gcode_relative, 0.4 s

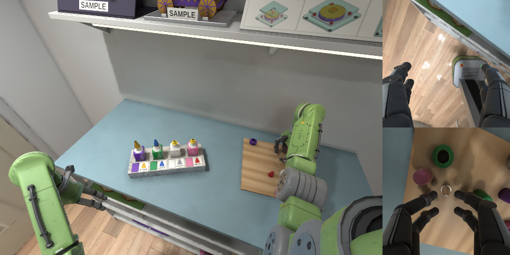R 496 -524 41, 0 -1 -100, -100 6 0, 31, tips 19 -23 146, 18 23 147, -18 23 147, -18 -23 147. L 395 333 74, 0 0 -100, 0 -100 0, 126, tips 18 74 147, 18 -74 147, -18 -74 147, -18 74 147. Base. Head -10 45. Camera 113 -15 690, 70 -12 -71, -17 -99 0

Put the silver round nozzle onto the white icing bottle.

T1 G91 G1 X0.3 Y0.4 Z-14.9 A0.0 B0.0 C0.0 S30.9
